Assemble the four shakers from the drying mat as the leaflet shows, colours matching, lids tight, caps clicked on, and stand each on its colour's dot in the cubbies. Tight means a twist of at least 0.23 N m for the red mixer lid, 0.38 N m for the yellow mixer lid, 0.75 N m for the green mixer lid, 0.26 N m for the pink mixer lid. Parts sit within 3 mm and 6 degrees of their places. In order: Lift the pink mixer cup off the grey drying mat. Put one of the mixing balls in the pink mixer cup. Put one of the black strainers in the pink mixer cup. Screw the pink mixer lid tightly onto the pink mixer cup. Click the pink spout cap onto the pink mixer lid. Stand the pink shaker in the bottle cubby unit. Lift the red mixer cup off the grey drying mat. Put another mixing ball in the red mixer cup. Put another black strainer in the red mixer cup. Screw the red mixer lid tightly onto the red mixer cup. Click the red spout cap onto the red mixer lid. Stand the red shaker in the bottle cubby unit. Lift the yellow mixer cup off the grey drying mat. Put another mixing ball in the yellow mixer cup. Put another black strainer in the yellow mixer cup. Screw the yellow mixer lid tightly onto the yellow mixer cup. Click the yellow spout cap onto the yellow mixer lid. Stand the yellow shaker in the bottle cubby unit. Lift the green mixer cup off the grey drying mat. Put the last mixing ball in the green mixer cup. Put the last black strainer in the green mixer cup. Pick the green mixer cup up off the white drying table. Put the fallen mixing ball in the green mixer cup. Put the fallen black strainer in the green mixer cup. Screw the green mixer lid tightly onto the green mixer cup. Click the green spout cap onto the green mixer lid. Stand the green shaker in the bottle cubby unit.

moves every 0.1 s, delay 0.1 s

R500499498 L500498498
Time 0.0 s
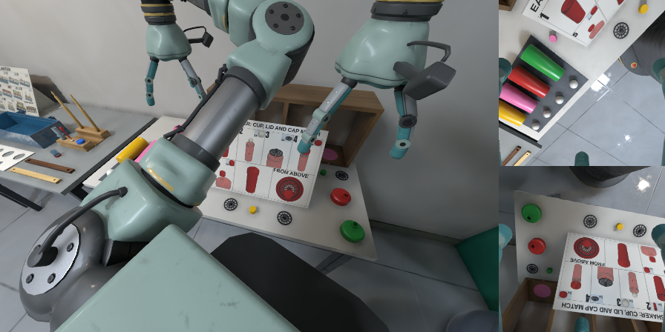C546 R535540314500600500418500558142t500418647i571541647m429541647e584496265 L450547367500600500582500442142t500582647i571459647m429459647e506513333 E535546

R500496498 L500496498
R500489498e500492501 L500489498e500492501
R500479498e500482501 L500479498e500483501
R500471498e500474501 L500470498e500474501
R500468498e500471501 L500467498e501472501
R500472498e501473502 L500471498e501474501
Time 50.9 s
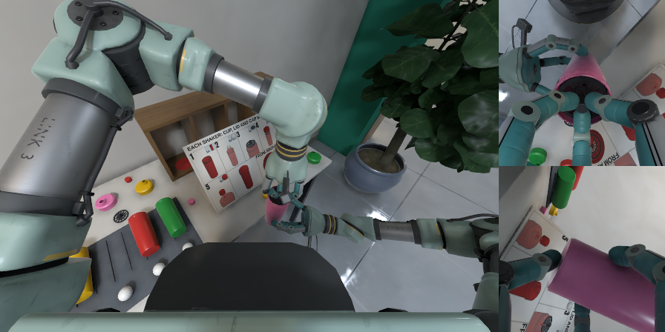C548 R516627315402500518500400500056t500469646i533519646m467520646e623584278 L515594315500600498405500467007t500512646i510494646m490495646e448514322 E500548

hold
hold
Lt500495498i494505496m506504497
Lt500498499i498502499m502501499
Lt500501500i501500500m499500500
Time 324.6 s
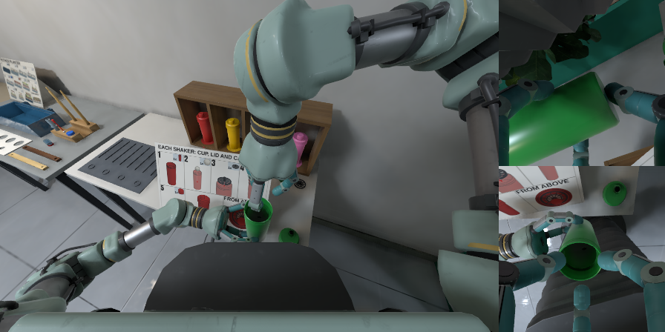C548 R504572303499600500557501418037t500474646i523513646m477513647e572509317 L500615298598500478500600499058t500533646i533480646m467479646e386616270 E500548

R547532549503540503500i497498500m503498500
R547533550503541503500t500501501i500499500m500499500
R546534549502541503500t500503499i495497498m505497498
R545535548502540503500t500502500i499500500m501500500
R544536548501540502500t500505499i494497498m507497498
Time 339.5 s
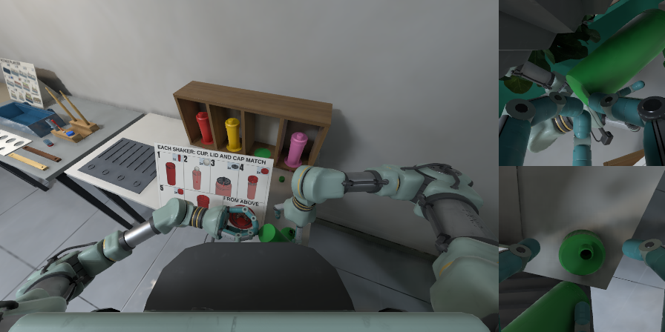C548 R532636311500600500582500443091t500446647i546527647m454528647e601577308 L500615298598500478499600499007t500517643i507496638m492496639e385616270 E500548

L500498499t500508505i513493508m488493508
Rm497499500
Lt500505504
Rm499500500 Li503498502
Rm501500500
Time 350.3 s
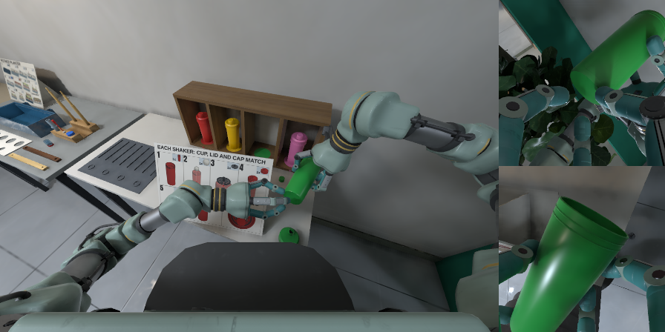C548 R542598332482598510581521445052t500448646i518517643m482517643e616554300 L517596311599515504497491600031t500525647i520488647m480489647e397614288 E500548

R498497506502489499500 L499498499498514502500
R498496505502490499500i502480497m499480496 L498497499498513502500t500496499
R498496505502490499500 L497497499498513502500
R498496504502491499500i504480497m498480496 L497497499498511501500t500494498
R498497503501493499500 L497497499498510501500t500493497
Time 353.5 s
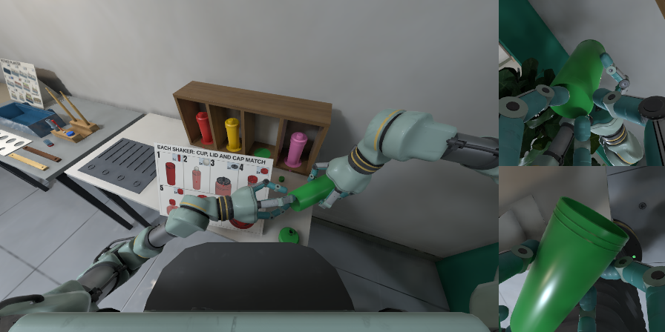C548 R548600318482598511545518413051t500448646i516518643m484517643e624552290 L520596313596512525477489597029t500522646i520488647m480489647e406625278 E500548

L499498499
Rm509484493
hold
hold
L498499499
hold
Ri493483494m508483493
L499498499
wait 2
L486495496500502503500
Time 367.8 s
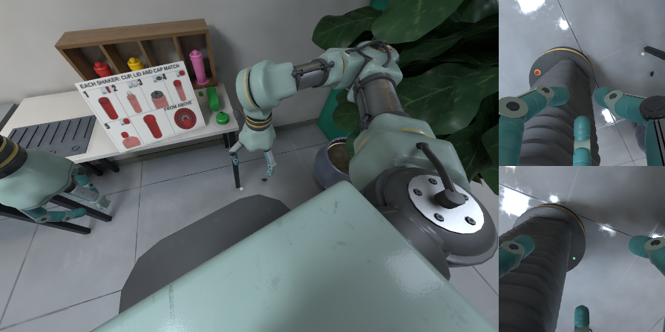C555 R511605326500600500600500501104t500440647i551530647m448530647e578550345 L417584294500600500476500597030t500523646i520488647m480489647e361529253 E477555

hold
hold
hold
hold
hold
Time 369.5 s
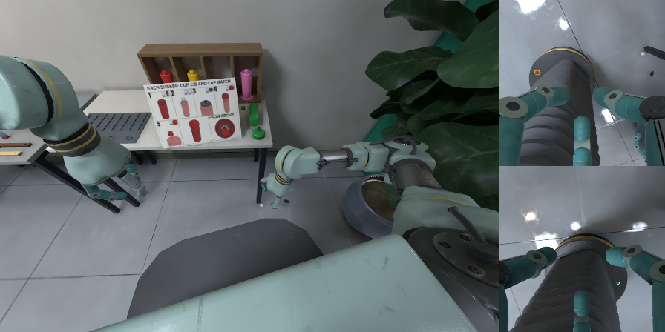C552 R519648332490599511577515438057t500464647i531518647m468518647e595583323 L426584304500600500489499599030t500523646i520488647m480489647e364530271 E485552

R512571497501542508500t500508498i491495497m509495497
R518570492501545507500t500501501i502501501m497501501e507543462
R522568488501547507500t500499501m497502501
R528565483501550506500t500497501
R532562479501552506500
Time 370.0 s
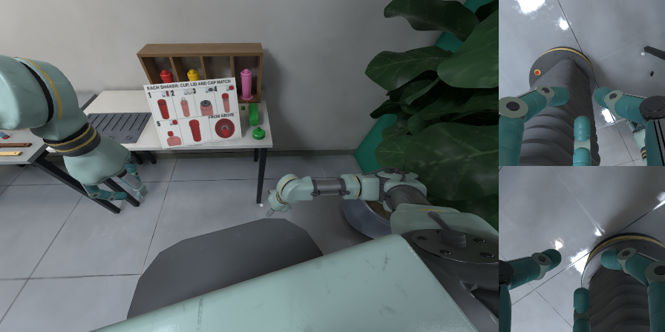C552 R524676331489598518529520407048t500467647i527516646m472516646e597600309 L426584304500600500489500599030t500523646i520488647m480489647e364529271 E485552

R535559476502554505500
R538557474502555505500
R539555473503556504500
R541554473504557503500
R541553473505557503500
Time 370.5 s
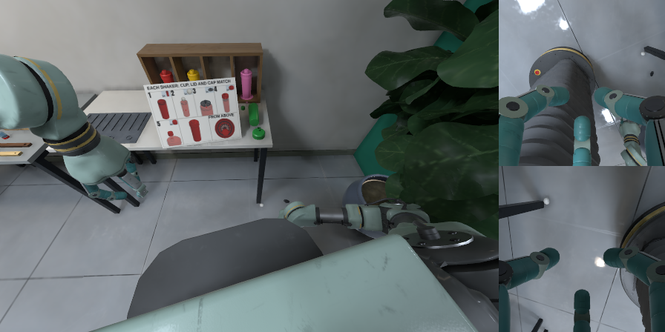C552 R539702322500597525451522415052t500466647i529517647m471517647e600615288 L426584304500600500489499599030t500523646i520488647m480489647e364529271 E485552

R540551473506556502500
R536545475506551502500
R530536479506542501500
R520523486504528501500
hold
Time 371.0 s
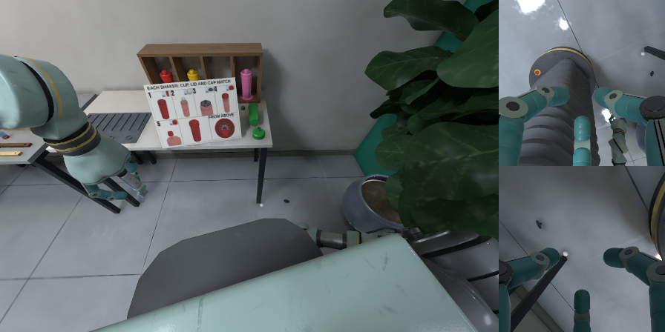C552 R554721313515595527408524468052t500466647i529517647m471517647e596623273 L426584304500600500489500599030t500523646i520488647m480489647e364529271 E485552

hold
hold
R500499499
hold
B501500500
B506499498
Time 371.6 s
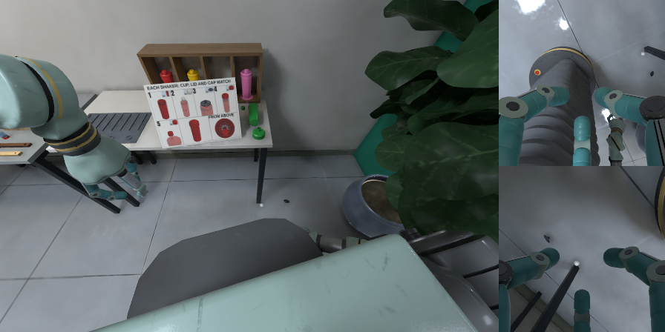C552 R555723311517595527406524476052t500466647i529517647m471517647e596624272 L426584304500600500489500599030t500523646i520488647m480489647e364530271 E485552

B513498496
B521497494
R500500502500500500500 B528497493
B534496490
B540495488
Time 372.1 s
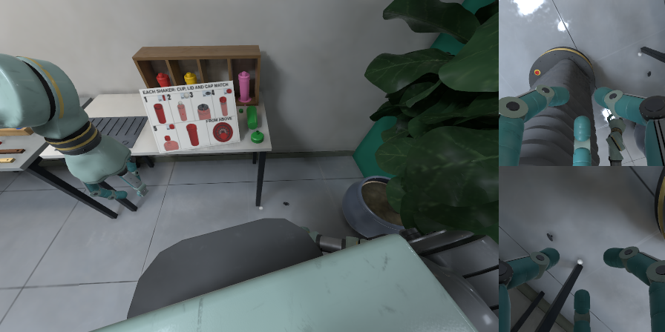C552 R555723312517595527406524476052t500466647i529517647m471517647e595624271 L426584305500600501489499599030t500523646i520488647m480489647e364530270 E485552

B546494487
B551494486
B555493484
B559492483
B562491482
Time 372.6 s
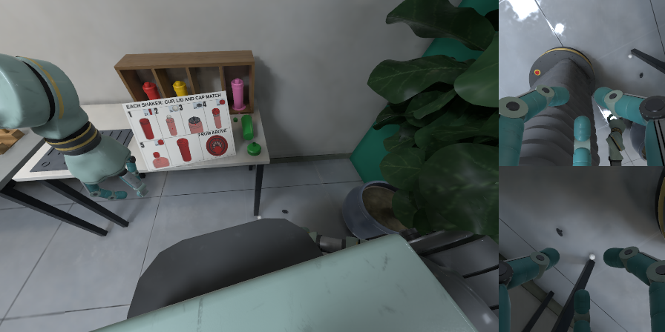C552 R555723312517595527406524476052t500466647i529517647m471517647e596624272 L426584304500600501489499599030t500523646i520488647m480489647e364530272 E485552

B563491482
B564491481
B565492481
B565492481
B563492482
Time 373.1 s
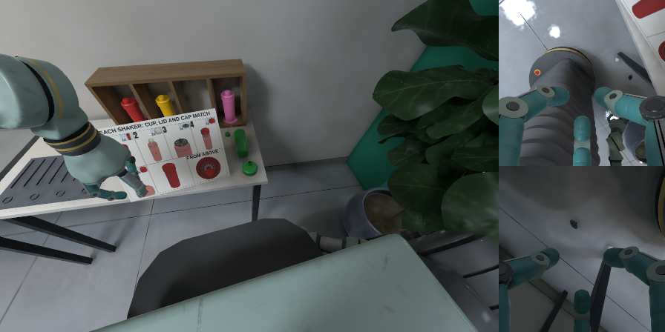C552 R555723311517595527406524476052t500466647i529517647m471517647e596624269 L426584304500600500489500599030t500523646i520488647m480489647e364530267 E485552

B561492483
B557492484
B554493485
B549493486
B544494487
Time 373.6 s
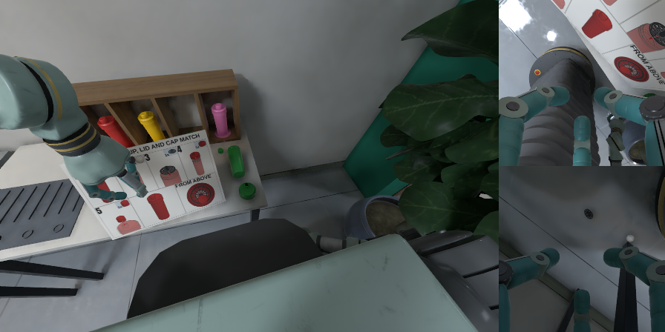C552 R555723311517595527406524476052t500466647i529517647m471517647e596624271 L426584304500600500489500599030t500523646i520488647m480489647e364529270 E485552

B538495489
B532496491
B525497493
B518498494
B510499497
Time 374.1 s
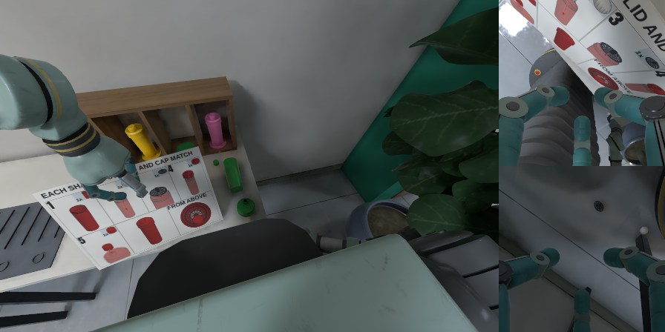C552 R556723310517595527406524476052t500466647i529517647m471517647e596624270 L426584303500600500489500599030t500523646i520488647m480489647e365529269 E485552

hold
hold
hold
hold
hold
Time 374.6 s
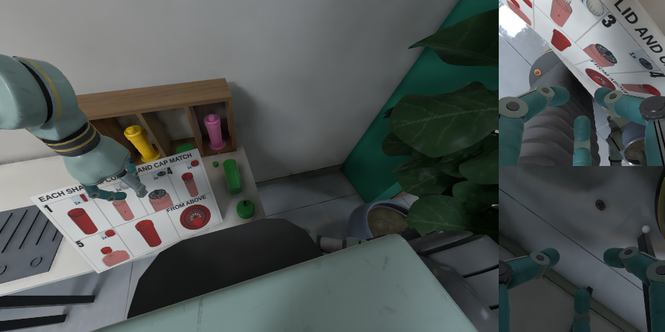C552 R555722312517595527406524476052t500466647i529517647m471517647e596624272 L426584304500600501489499599030t500523646i520488647m480489647e364529271 E485552

L515507505501484500500t500503500i502499500m498498500
L532513508502467500500t500511500i510495500m490494500
L549520512503450500500t500519500i517491500m483490500
L557523515503441500500t500524500i521488500m478487500
R501499499 L559526518503437499500
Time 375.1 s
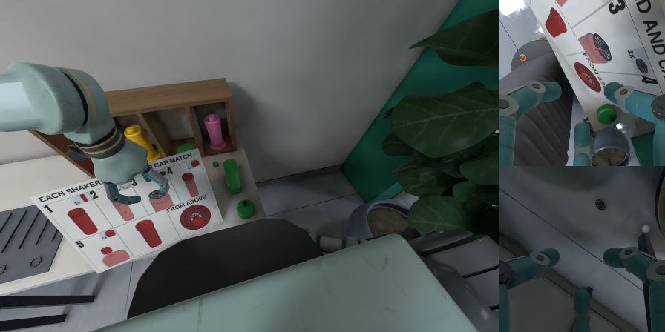C552 R556723311517595527406524476052t500466647i529517647m471517647e596624272 L435589307499600502456498590057t500538646i532482647m468482647e370527278 E485552

L557527520503435498500
L553528523503435498500
L550528525503435497500
L546529528503435497500i501499500e552502536
L543529530503435497500
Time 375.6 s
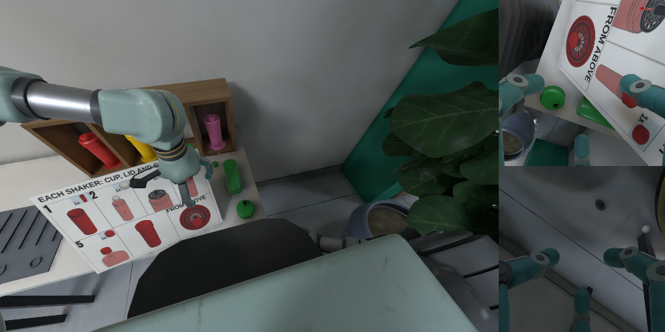C552 R555723311517595527406524476052t500466647i529517647m471517647e595624271 L459601317498600504401497515085t500551646i543475647m456474647e395522299 E485552

L539529532502435496500
L535529534502435496500
L532528535501435496500
L529528536501435497500
L527528535500435497500
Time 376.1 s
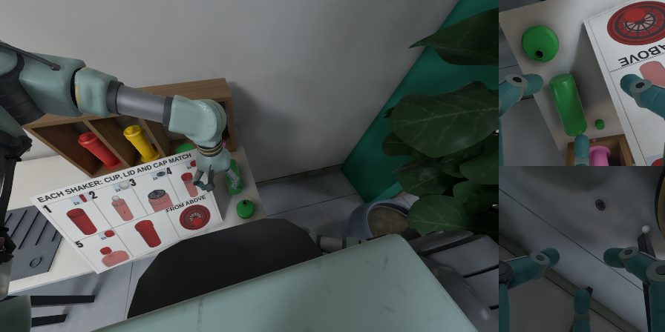C552 R555722311517595527406524476052t500466647i529517647m471517647e595624271 L473613330498600503426501433086t500551646i544475647m456474647e413524309 E485552

L526529535500436497500
L525531533500436497500
L523533530500438497500
L517534522500447498500
L510532514501460499500
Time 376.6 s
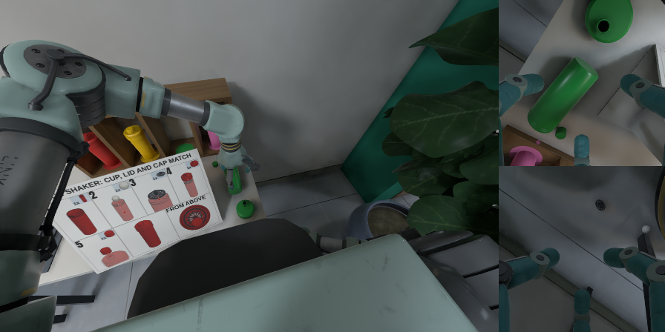C552 R555722311517595527406524476052t500466647i529517647m471517647e595624271 L483626343499600501503501400086t500551646i544475647m456474647e430530314 E485552

L504523505501476499500
hold
L500503499
hold
L500499499500500500500
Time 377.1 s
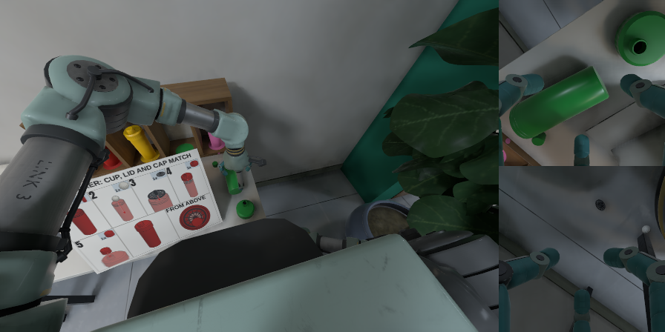C552 R555722311517595527406524476052t500466647i529517647m471517647e595624271 L484632345500600502524502403086t500551646i544475647m456474647e433534315 E485552

hold
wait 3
L498498498
hold
hold
L498498499
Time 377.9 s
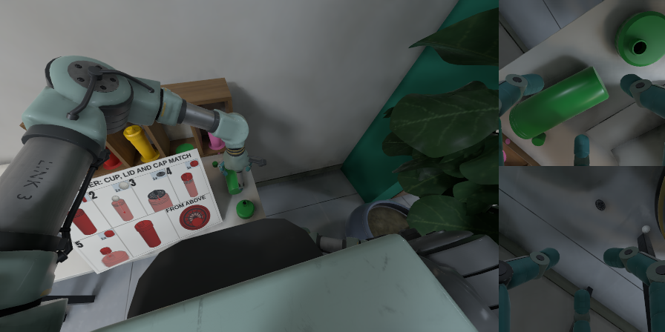C552 R555722311517595527406524476052t500466647i529517647m471517647e595624271 L484632345499600501524501403086t500551646i544475647m456474647e433534315 E485552

hold
hold
L492510500500499500500
L487521502
L484533502500498500500
L487537502e492537503
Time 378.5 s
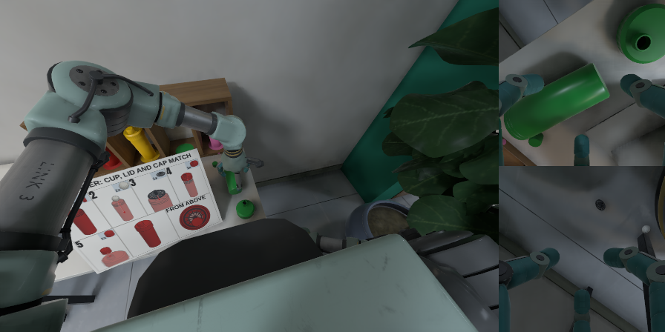C552 R555722311517595527406524476052t500466647i529517647m471517647e595624271 L481635346499600501525501403086t500551646i544475647m456474647e432535315 E485552

L492535501e492540502
L496530499
L498521499
L500514498
hold
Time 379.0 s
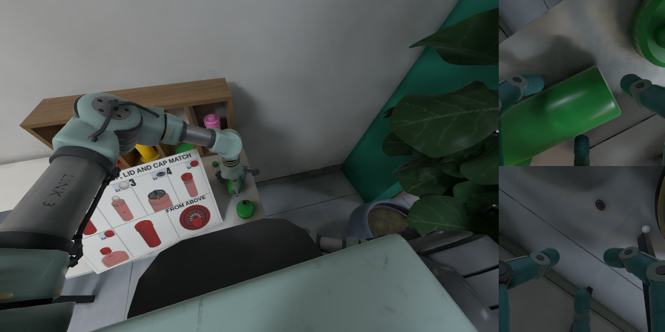C552 R555722311517595527406524476052t500466647i529517647m471517647e595624271 L479649346499600501526501403086t500551646i544475647m456474647e430549316 E485552

hold
L499500499
hold
hold
Lt500491500i493504500m507504500
Lt500488500i490506500m510506500
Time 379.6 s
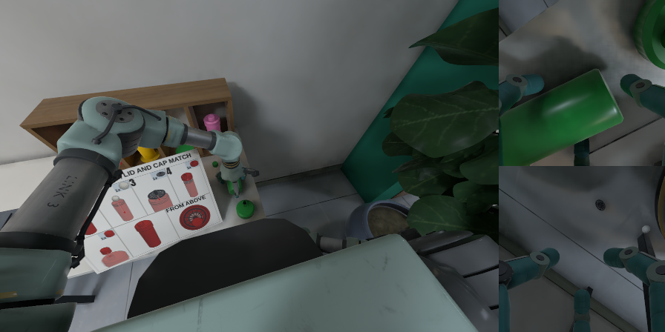C552 R555722311517595527406524476052t500466647i529517647m471517647e595624271 L479650346499600501526501403083t500549646i543475647m457475647e430550316 E485552

Lt500488500i490506500m510506500
Lt500488500i489506500m510506500
Li496502500m504502500
Lt500492498i487507496m512507497
Lt500484494i475514490m526515490
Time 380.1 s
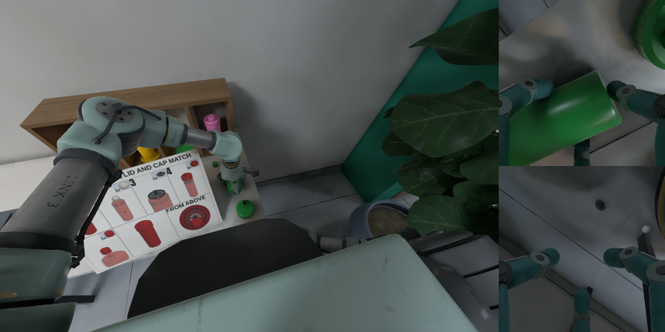C552 R555722311517595527406524476052t500466647i529517647m471517647e595624271 L479649346499600501526501403062t500536647i535480648m464479647e430550316 E485552

Lt500477490i466519483m535520483
L500489499501500500500i467518484m534518484
L500473500502501499500
L500461506508503499500i467517485
L500459515517506500500t500479492m534517485
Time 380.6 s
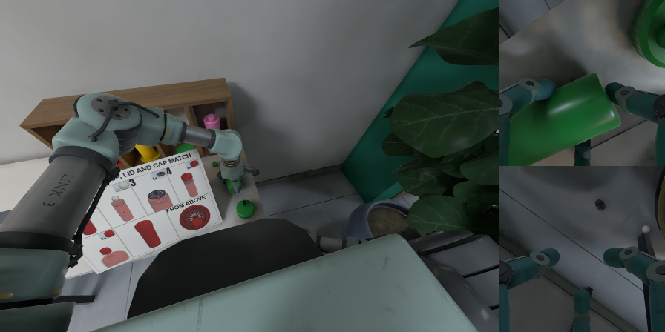C552 R555722311517595527406524476052t500466647i529517647m471517647e595624271 L479644347500600503525503403058t500534645i533482646m466481646e428545316 E485552

L501464520525509500500
L502469522529511501500
L503470518531513501500
L505471514531514502500
L507471509532516502500i467516484m534517484
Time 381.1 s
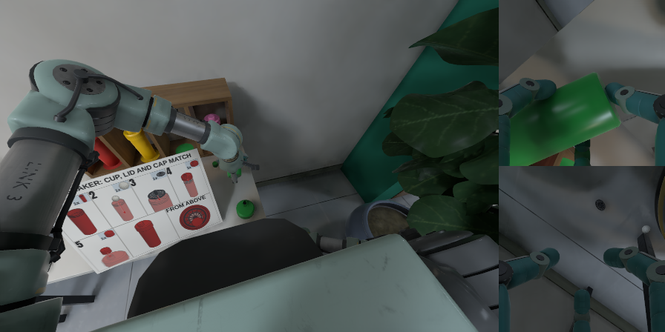C552 R555722311517595527406524476052t500466647i529517647m471517647e595624271 L480631356502592539511539408058t500534645i533482646m466481646e427533314 E485552

L509472505532517502500e490504499
L512472500532519502500e481518499
L516472496532520502500e478529500
L518473491531521501500i466515485m535516484e475539499
L521472487531521500500e476541498
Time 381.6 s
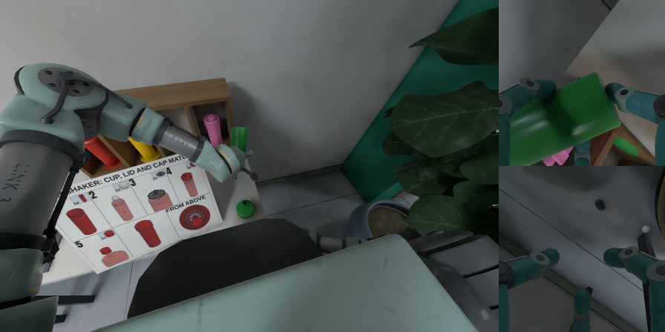C552 R555722311517595527406524476052t500466647i529517647m471517647e595624271 L485621358512571569490570429057t500534645i533482646m466481646e422536314 E485552

Re500500501 L523472481530521497500e479537497
Re499502501 L524473475528521495500e478541495
L524471470526521493500e478541492
L522469467525520490500e477537491
L517466465524519487500e477529490
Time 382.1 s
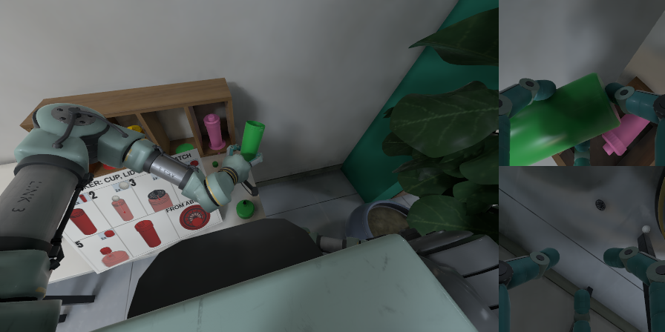C552 R555723311517595527406524476052t500466647i529517647m471517647e595624271 L495609349540537584480593469057t500534645i533481646m466481646e412554312 E485552

L510461464522517484500
L503459468520514483500i466514484m535515484e470522485
L497459475517510483500e470520484
L494468483513507487500e474514486
L495479491
